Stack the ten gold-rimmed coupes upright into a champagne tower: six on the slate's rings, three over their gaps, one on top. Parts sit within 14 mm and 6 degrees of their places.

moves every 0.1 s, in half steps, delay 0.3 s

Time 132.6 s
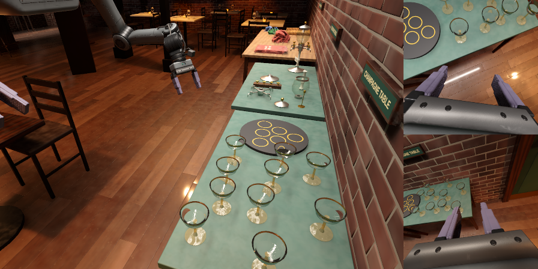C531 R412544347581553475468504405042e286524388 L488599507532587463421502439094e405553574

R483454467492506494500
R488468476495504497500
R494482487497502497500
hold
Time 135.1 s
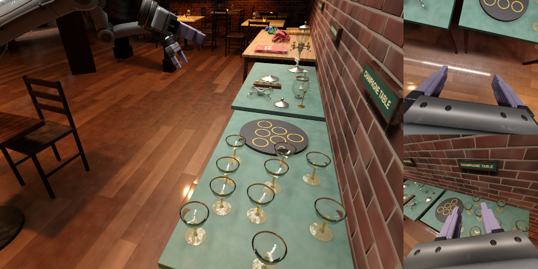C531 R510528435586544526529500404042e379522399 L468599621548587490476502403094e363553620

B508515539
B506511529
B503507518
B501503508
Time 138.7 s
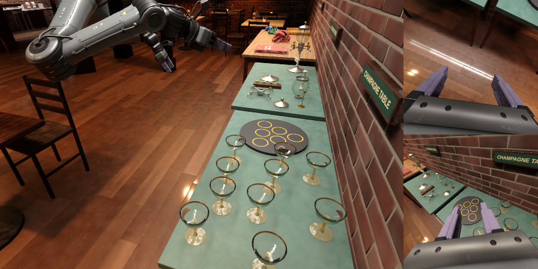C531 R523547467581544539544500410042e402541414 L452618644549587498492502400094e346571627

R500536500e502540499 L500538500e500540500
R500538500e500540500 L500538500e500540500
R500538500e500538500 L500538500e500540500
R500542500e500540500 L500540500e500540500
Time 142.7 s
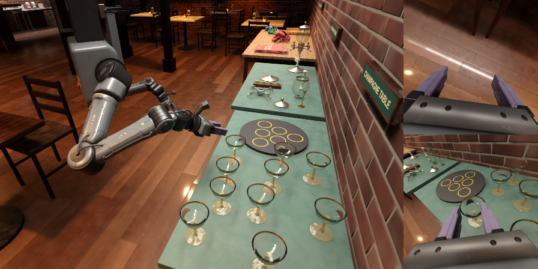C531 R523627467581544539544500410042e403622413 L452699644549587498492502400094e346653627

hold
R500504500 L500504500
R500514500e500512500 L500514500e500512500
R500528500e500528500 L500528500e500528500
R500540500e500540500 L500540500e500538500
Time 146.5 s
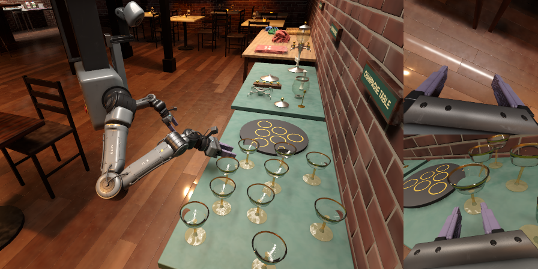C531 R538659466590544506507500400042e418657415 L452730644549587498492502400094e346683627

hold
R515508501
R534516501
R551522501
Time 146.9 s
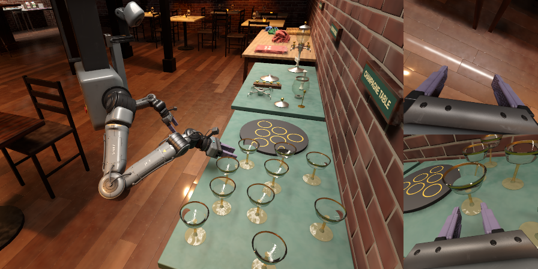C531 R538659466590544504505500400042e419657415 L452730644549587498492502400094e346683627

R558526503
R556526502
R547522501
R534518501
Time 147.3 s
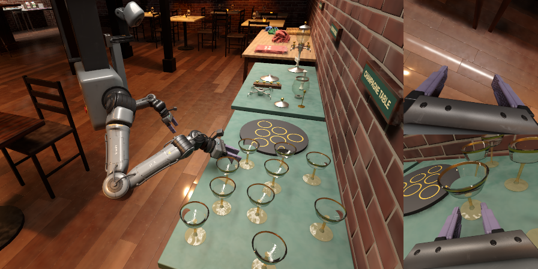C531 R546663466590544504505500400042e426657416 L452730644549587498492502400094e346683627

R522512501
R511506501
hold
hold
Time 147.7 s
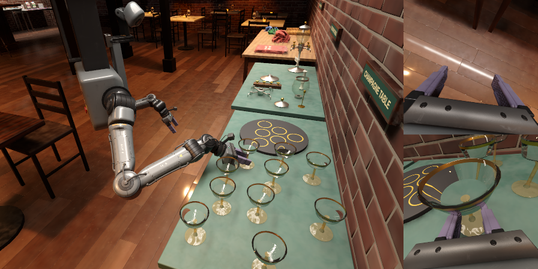C531 R556668467590544504505500400042e432656416 L452730644549587498492502400094e346683627

hold
R500498500500500500460
R500498500500500500460
R500500500500500500460
hold
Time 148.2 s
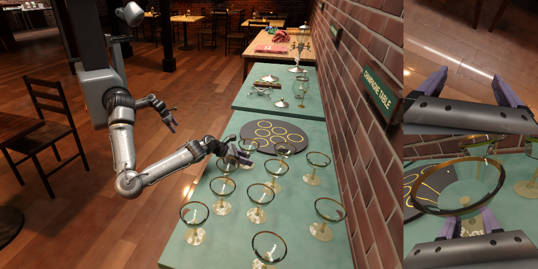C531 R556668467590544504505500400042e432656416 L452730644549587498492502400094e346683627

R500500500500500500473
R500500500
hold
hold
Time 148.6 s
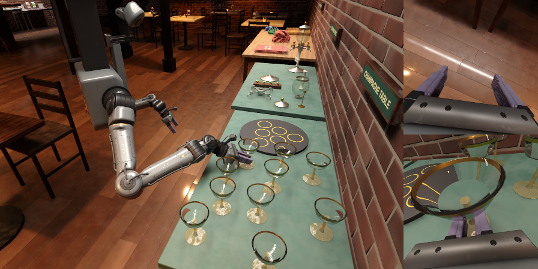C531 R556668467590544504505500400009e432656416 L452730644549587498492502400094e346683627

R501496502
R503486501
R511470507500498500500
R521456518
R536448532500498500500
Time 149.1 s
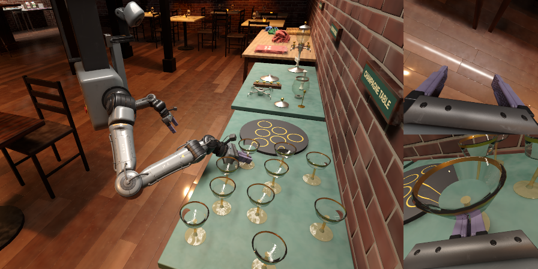C531 R557667467590544504505500400009e433656416 L452730644549587498492502400094e346683627

R551444544500496500500e584474516
R563448554500496500500e593470525
R570462563500496500500e593472536
R575476565500496500500e585486549
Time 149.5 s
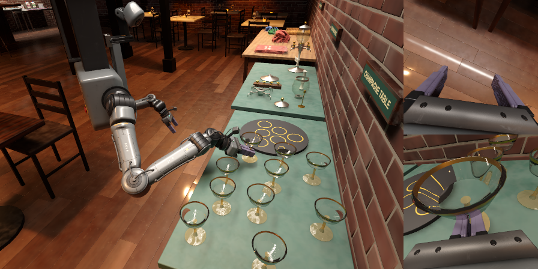C531 R564657474590544506507500400009e447651418 L452730644549587498492502400094e346683627

R576486567500496500500e576502563
R576492569500496500500e568510570
R576496569501496497500e561510574
R578498568501496497500e558504577
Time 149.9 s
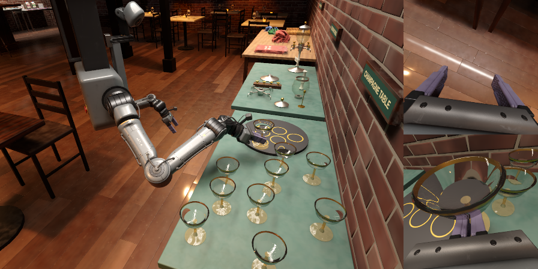C531 R580651487589544508510500400009e466648429 L452730644549587498492502400094e346683627

R580502568500494500500e554498579
R579504564
R574506557501496497500
R567506547501496497500
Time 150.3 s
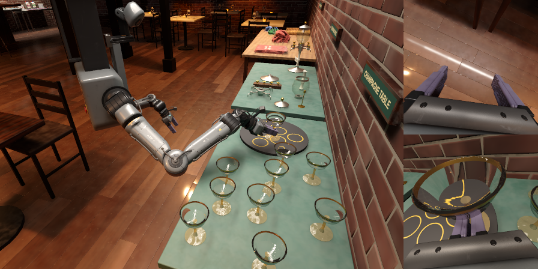C531 R596650500589544511512500401009e479649446 L452730644549587498492502400094e346683627

R555506536
R539506527500498500500
R525506519
R514504510
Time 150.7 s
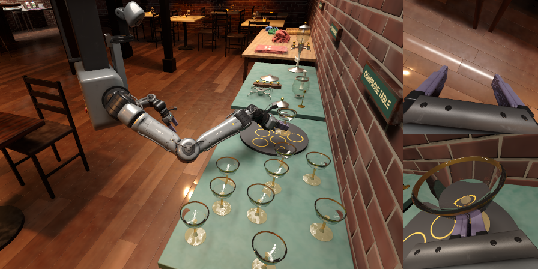C531 R613651512589544513515500401009e488644460 L452730644549587498492502400094e346683627

hold
hold
hold
hold
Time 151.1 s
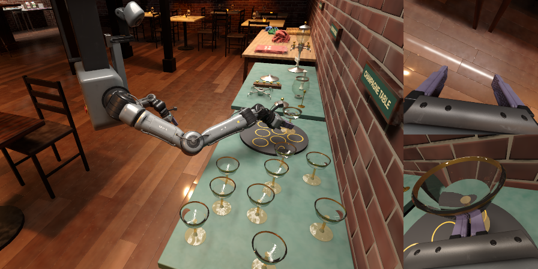C531 R617652515589544514515500401009e490643465 L452730644549587498492502400094e346683627

R511506502
R523512505
R532518506
R538526506501500497500
R538530506
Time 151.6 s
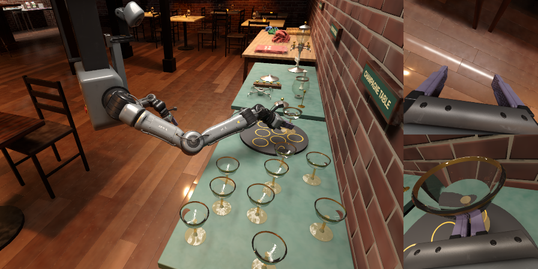C531 R619654515589544514516500401009e491642467 L452730644549587498492502400094e346683627

R531530504
R522526503500500500500
R515522501
R507516502
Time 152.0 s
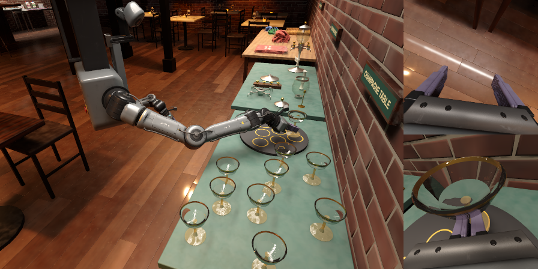C531 R626659516589543514516500401009e494638475 L452730644549587498492502400094e346683627

R503512501
hold
hold
R500502500500500500533
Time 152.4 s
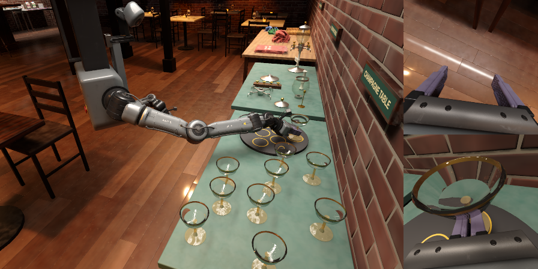C531 R629664516589543514516500401009e495637479 L452730644549587498492502400094e346683627

hold
hold
hold
hold
hold
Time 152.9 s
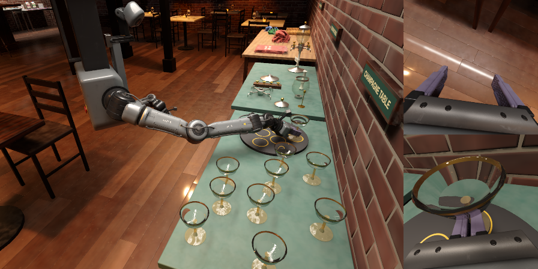C531 R629665516589543514516500401028e495637479 L452730644549587498492502400094e346683627

R497498499
R490494497
R480490496
R461482492e479534452
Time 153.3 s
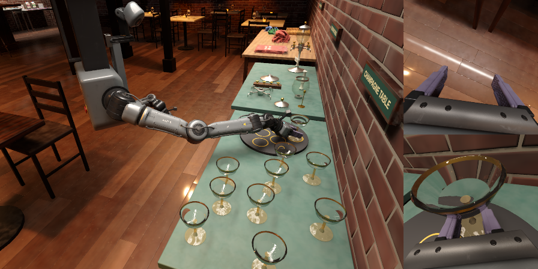C531 R629664517589543514516500401042e495637478 L452730644549587498492502400094e346683627

R442474486500502500500
R425470477
R412468471500502500500
R405472465501504502500
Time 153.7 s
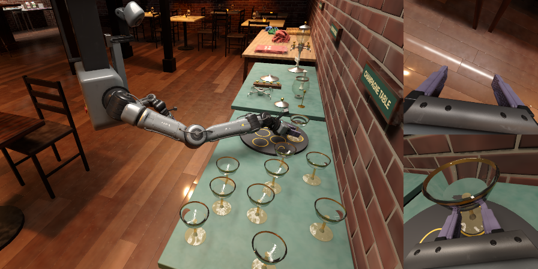C531 R622661515589543514515500401042e490644468 L452730644549587498492502400094e346683627

R404478459e450524422
R405486457e446520423
R404492455e444512422
R403498451e439502421
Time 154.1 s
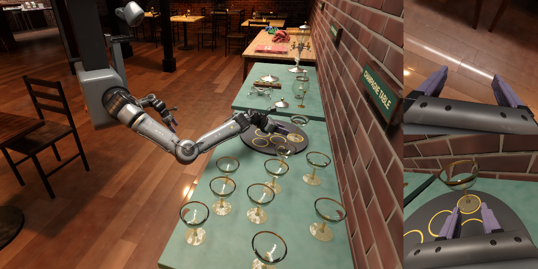C531 R603655509589544512513500401042e480650449 L452730644549587498492502400094e346683627

R404502448e435494421
R405506446500496500500e428484419
R407510450499494503500e420500432
R407514450499492503500e408522453
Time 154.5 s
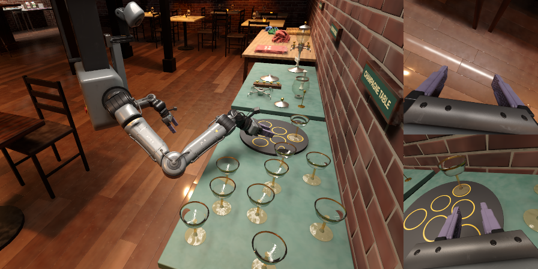C531 R581653498589543512513500401042e467651432 L452730644549587498492502400094e346683627

R408518447501490502500e393530460
R408522447501488502500e385530467
R409522444500488500500
R412522441500488500500
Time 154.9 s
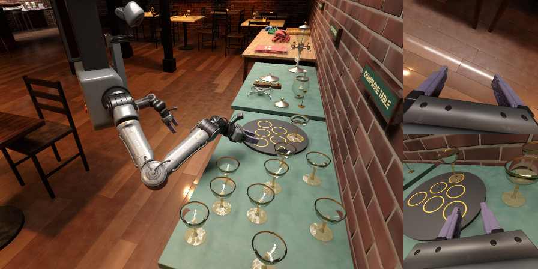C531 R560655487588544516518500402042e446653420 L452730644549587498492502400094e346683627

R412524439500488500500
R413524439500488500500
R415524436501490502500
R418520433501492502500
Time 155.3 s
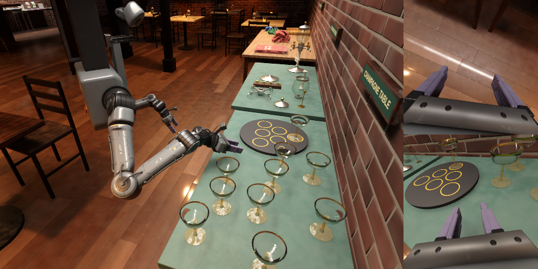C531 R540660475586544525528500404042e419659417 L452730644549587498492502400094e346683627

R422516427
R430508420e404492529
R439502415500504500500e428506537
R459492411500508500500e459508529
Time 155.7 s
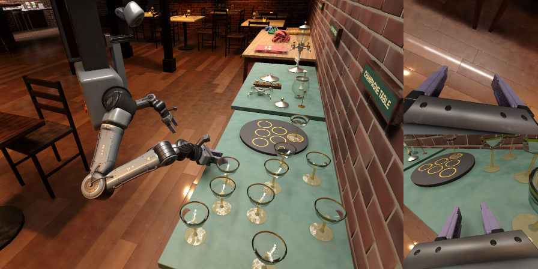C531 R521664460584545531534500406042e392659420 L452730644549587498492502400094e346683627

R480484410500508500500e493514517
R501478422500508500500e515508499
R513478440500508500500e520494485
R514482461 L502500499
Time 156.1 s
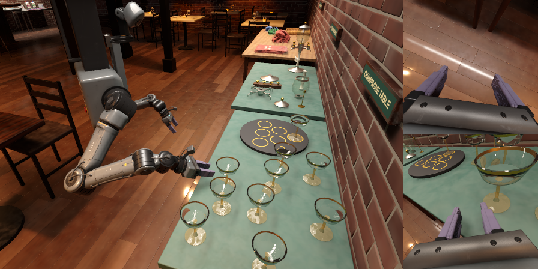C531 R509663439585544527530500405042e382660427 L452730644549587498492502400094e346683627

R509490478
R504496492500502500500
hold
R500500500
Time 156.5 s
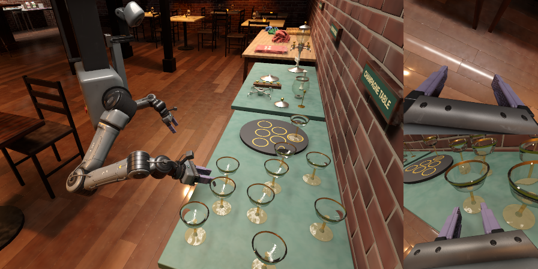C531 R511659429586544524527500404042e385659423 L452730644549587498492502400094e346683627

hold
hold
hold
R516508505
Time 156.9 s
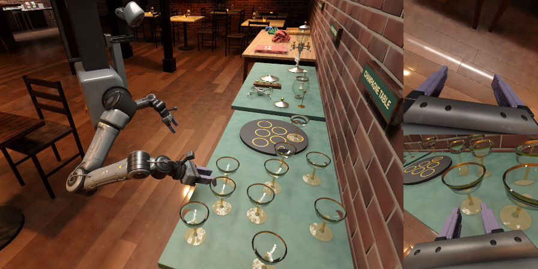C531 R511659429586544524526500404042e385659423 L452730644549587498492502400094e346683627

R534516512
R550522517
R558528516
R555526517
R545522514
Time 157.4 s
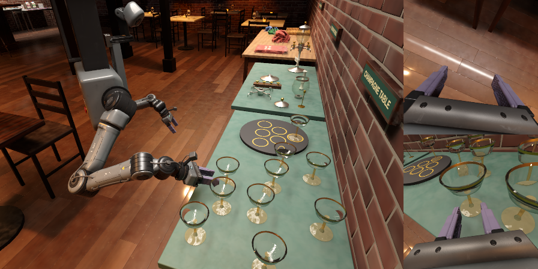C531 R516662430586544524526500404042e390660422 L452730644549587498492502400094e346683627

R533518510
R523512505
R511506502
R503502501
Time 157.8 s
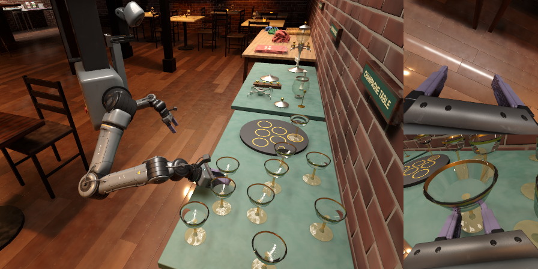C531 R528667434586544524526500404042e399662421 L452730644549587498492502400094e346683627

hold
hold
R500500500498500501460
R500500500498500501460
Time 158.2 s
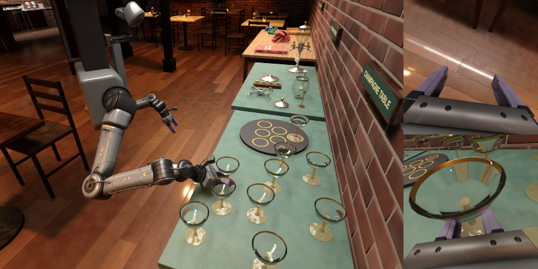C531 R530668434586544524526500404042e400663421 L452730644549587498492502400094e346683627

R500500500500500500460
R500500500500500500463
hold
hold
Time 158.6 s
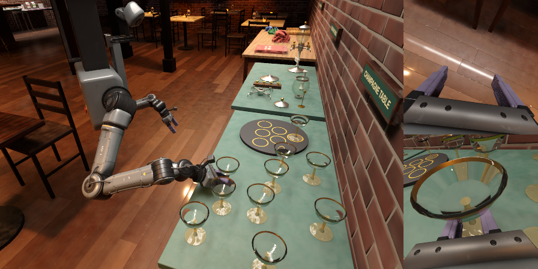C531 R530668434586545523526499404022e400662421 L452730644549587498492502400094e346683627

R500498500
R501492502
R503480508
R510466522
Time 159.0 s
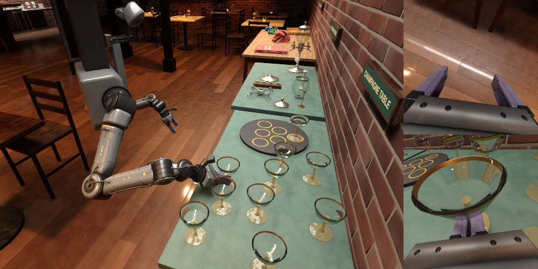C531 R530668434586545523526499404008e400662421 L452730644549587498492502400094e346683627

R515456537500502500500
R523448555
R530444570
R539448576
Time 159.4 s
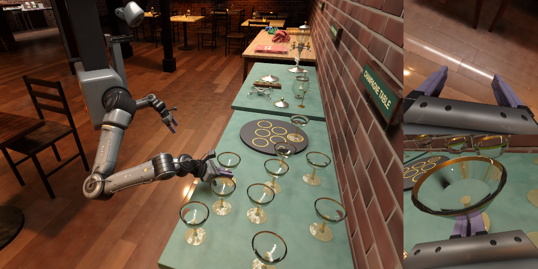C531 R532660441586545522525499403008e404661419 L452730644549587498492502400094e346683627

R544458580
R551470582
R556482582
R558490582
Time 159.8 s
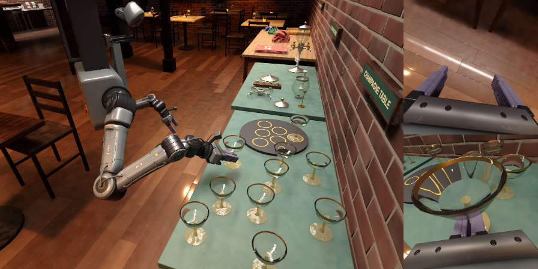C531 R541650458586545522525499403008e419655414 L452730644549587498492502400094e346683627

R559494581
R560496583502498499500
R557496580
R548498566500498500500
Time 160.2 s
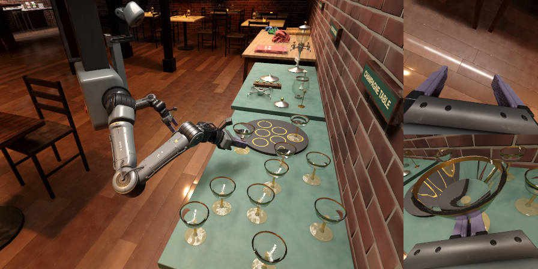C531 R553648474586545522525499403008e440645412 L452730644549587498492502400094e346683627

R536500551500496500500
R532502544e548450511
R531502542e545476520
R533500541e540528537
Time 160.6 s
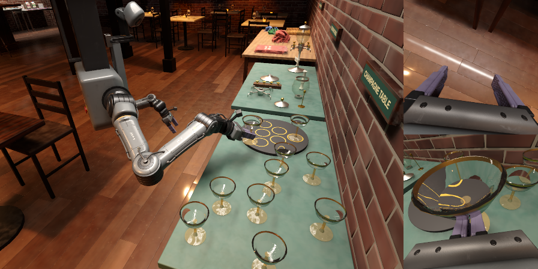C531 R563648489586545524527500404008e456630412 L452730644549587498492502400094e346683627

R535502545500498500500e538560548
R534504550500496500500e535562553
R544502559
R556504572502496499500
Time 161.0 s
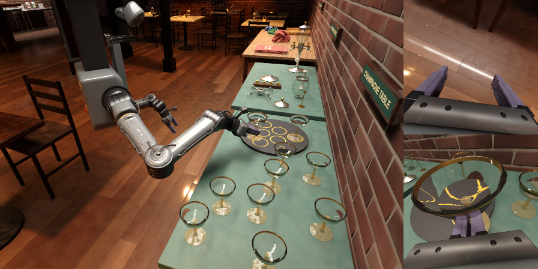C531 R572649499586545525528500404008e466633420 L452730644549587498492502400094e346683627

R565504577501496497500
R566504577499496498500
R564506571500496500500
R564506565500496500500
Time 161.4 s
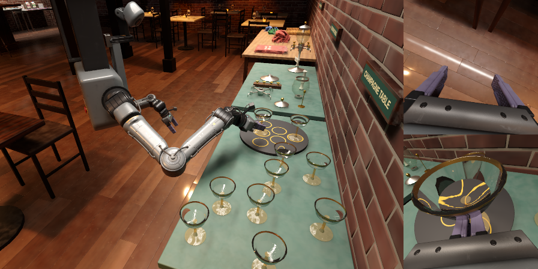C531 R584650515585545527531500405008e476644437 L452730644549587498492502400094e346683627

R555506551
R545506539501498497500
R530506526
R519504512
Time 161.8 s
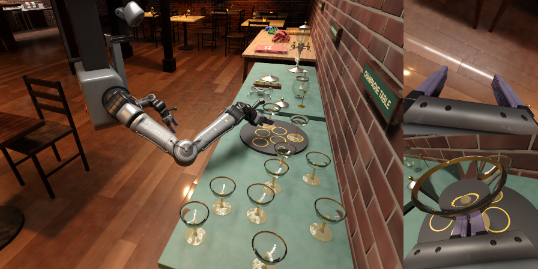C531 R596651527584545529533499406008e485645454 L452730644549587498492502400094e346683627

R510502505
hold
hold
hold
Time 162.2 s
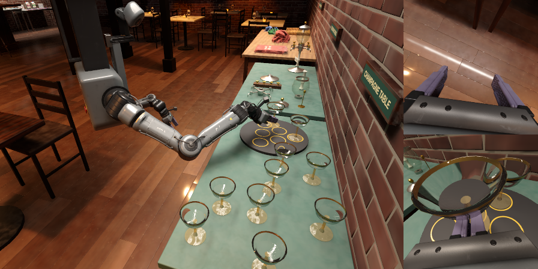C531 R601652532584545530534500406008e488644459 L452730644549587498492502400094e346683627

hold
hold
R501498497
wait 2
R510504503
R522512507
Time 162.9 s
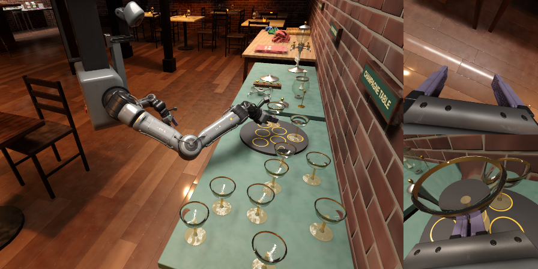C531 R601652531584544530534500406008e488644459 L452730644549587498492502400094e346683627

R530520513
R534526514
R534528512500500500500
R529530511
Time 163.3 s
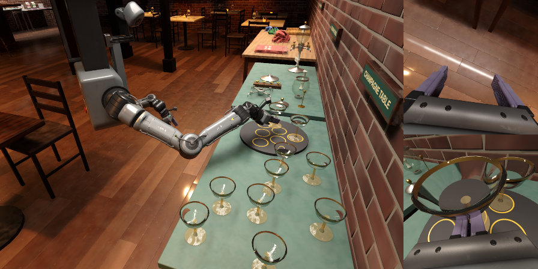C531 R605655533584545530534500406008e489644463 L452730644549587498492502400094e346683627

R522526507
R514522504
R505516502
R501512502
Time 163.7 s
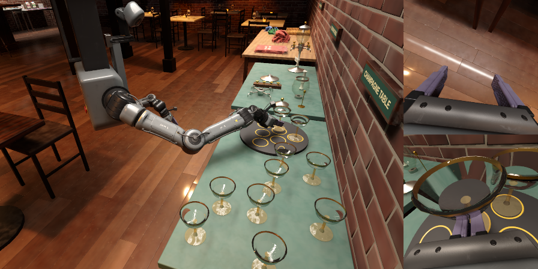C531 R612661535584545530534500406008e491643469 L452730644549587498492502400094e346683627

hold
hold
hold
R501500497500500500533
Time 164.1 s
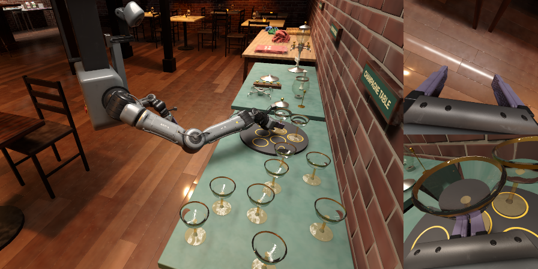C531 R612664536584545530534500406008e491643470 L452730644549587498492502400094e346683627

hold
R500500500
hold
hold
hold
